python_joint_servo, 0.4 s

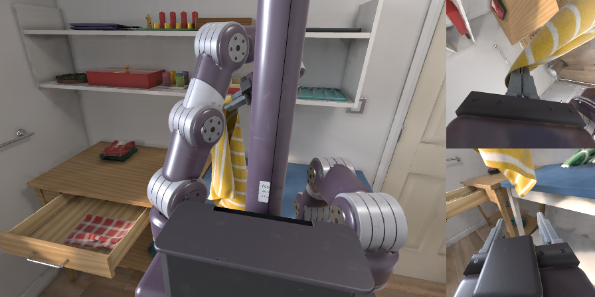R joints -14 89 54 56 -33 -101 -11, 377 14 784, 68 72 -10, 73 -69 1, 68. L joints -33 22 -9 97 131 -97 -6, 421 152 1327, 13 81 -57, -65 -37 -66, 7. Torso joints 797. Base. Camera -353 -7 1537, 88 20 -42, 23 -97 1
right.servo_j([-0.252, 1.557, 0.943, 0.979, -0.569, -1.756, -0.190])
right.gripper.move(0.068)
left.servo_j([-0.583, 0.384, -0.158, 1.690, 2.289, -1.695, -0.097])
left.gripper.move(0.007)
torso.move(0.797)
base.move(0.000, 0.000, 0.000)

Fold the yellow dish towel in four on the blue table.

right.servo_j([-0.156, 1.517, 0.842, 0.949, -0.879, -1.559, -0.139])
right.gripper.move(0.064)
left.servo_j([-0.659, 0.300, -0.148, 1.774, 2.324, -1.741, -0.041])
